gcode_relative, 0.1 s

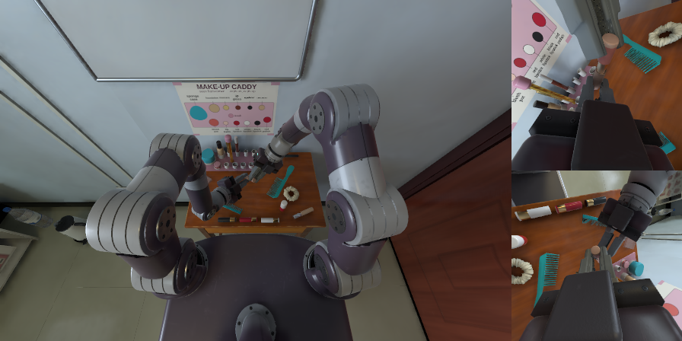R 377 6 933, -21 51 -84, 9 86 50, 14. L 408 45 875, 74 -57 -36, -61 -36 -70, 15. Base. Head 0 57. Camera 12 0 1551, 54 0 -84, 0 -100 0

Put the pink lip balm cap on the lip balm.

T1 G91 G1 X0.0 Y0.0 Z0.0 A0.0 B0.0 C0.0 S0.4
T2 G91 G1 X-0.9 Y-1.0 Z0.3 A0.0 B0.0 C0.0 S0.0
